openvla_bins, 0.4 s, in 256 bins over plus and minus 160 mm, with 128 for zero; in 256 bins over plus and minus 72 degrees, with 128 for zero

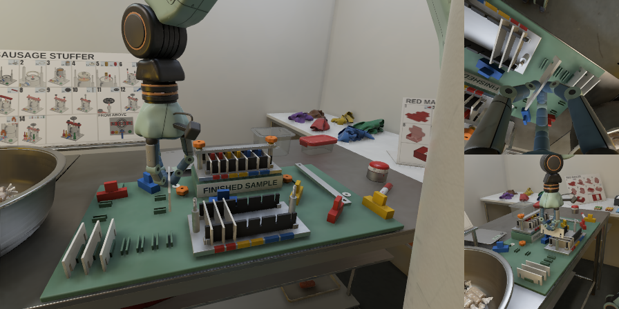R -126 47 454, -3 93 36, -96 7 -26, 2, tips 0 -11 147, 7 5 146, -7 5 146. Base. Camera 1225, 2 -94 -35

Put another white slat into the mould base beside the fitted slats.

201 127 149 127 128 128 0 128 128 128 128 128 128 127 127 128 128 128 128
